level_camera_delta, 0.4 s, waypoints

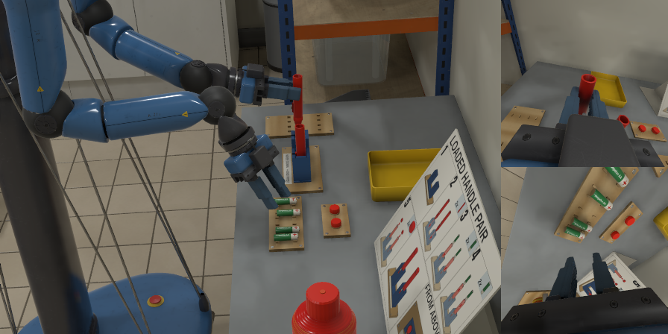R -24 964 1367, 46 86 -22, 69 -20 70, 28. L 30 888 1671, 98 21 -1, -1 0 -100, 20. Base. Camera 1075, -4 54 84, 100 8 0

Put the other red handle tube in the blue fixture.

R496541558479438495500 L499502495500500495480 B500500499
